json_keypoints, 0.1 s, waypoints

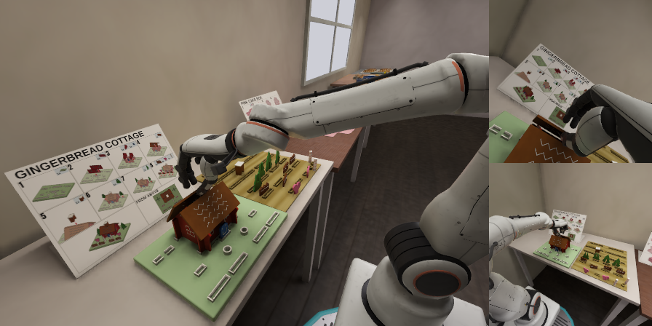R 587 129 158, 37 -1 -93, 93 -3 37, 18, tips 21 46 176, 34 86 178, 9 86 177, -14 57 94, -30 56 84. Base. Camera 177 470 482, 51 -73 -46, -83 -56 -5
{"arm": {"points": [542.7, 129.8, 269.8, 569.1, 129.5, 151.2, 604.8, 128.3, 165.4], "thumb": [21.0, 46.5, 176.5], "index": [34.0, 86.4, 177.7], "middle": [8.7, 85.8, 177.4], "ring": [-14.4, 57.0, 93.6], "little": [-30.4, 55.7, 84.3]}, "base": [0.0, 0.0, 0.000]}

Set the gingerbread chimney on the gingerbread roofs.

{"arm": {"points": [540.4, 130.3, 282.0, 566.3, 130.0, 163.3, 602.0, 128.8, 177.3], "thumb": [21.0, 45.7, 177.4], "index": [34.0, 86.5, 177.7], "middle": [8.7, 85.8, 177.5], "little": [-30.7, 55.7, 84.0]}, "base": [0.0, 0.3, 0.000]}
